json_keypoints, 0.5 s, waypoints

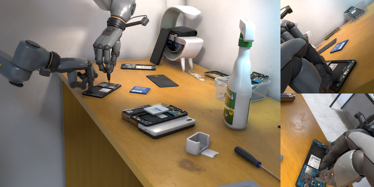R 546 -142 65, 1 0 -100, -97 -26 -1, 0, tips 17 38 123, 24 54 124, 6 55 124, -14 43 56. L 465 -154 16, 47 -13 -88, -85 23 -48, 0, tips 23 -44 81, 23 -39 120, 6 -44 75, -13 -40 67. Base. Camera -174 -1048 377, 65 68 -32, 73 -68 4
{"right": {"points": [544.7, -142.5, 185.4, 555.2, -139.9, 65.5, 535.9, -145.1, 65.3], "thumb": [16.9, 38.2, 122.8], "index": [24.1, 53.7, 124.2], "middle": [5.6, 55.4, 124.5], "ring": [-13.6, 43.1, 56.3]}, "left": {"points": [408.9, -138.2, 121.2, 456.3, -151.5, 11.2, 473.2, -156.0, 20.9], "thumb": [23.5, -43.8, 80.6], "index": [22.8, -39.2, 119.8], "middle": [5.6, -43.7, 75.1], "ring": [-13.1, -40.5, 66.6]}, "base": [0.0, 0.0, 0.000]}

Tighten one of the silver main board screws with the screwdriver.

{"right": {"points": [546.6, -142.5, 183.0, 557.0, -139.9, 63.0, 537.7, -145.0, 62.9], "thumb": [18.8, 60.8, 113.0], "index": [23.1, 44.0, 120.4], "middle": [5.6, 40.3, 115.4], "ring": [-13.4, 42.2, 56.2]}, "left": {"points": [410.8, -137.8, 114.0, 456.9, -150.2, 3.4, 473.9, -154.9, 12.9], "thumb": [24.4, -43.0, 80.6], "index": [23.0, -34.5, 117.3], "middle": [5.6, -43.6, 75.6], "ring": [-13.1, -40.5, 66.5]}}
